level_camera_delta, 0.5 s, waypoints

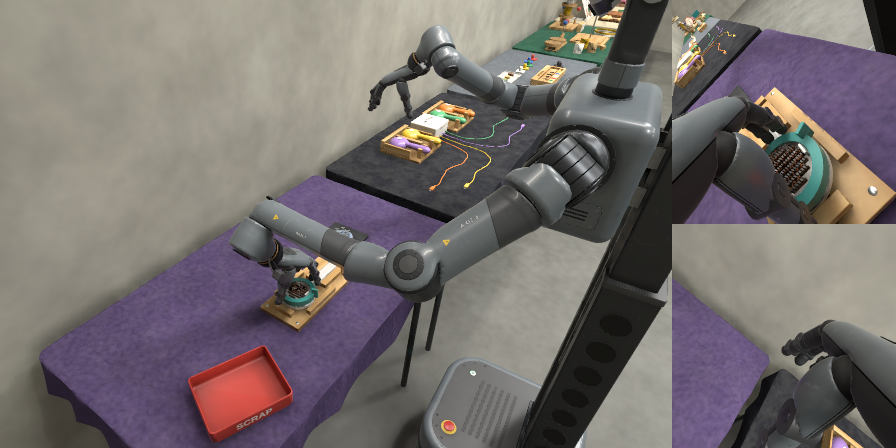R 168 490 1250, 0 100 0, -85 0 53, 96, tips 17 -13 122, 29 106 123, 6 107 125, -18 107 121. L -78 773 806, -1 100 1, -73 0 -68, 93, tips 17 8 123, 29 -102 124, 6 -102 124, -13 -40 66. Camera 825, 1 58 81, 100 -2 0

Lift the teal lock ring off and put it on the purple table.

R500500500 L500501500500500500473t500490501i499508500m500506501r500500499
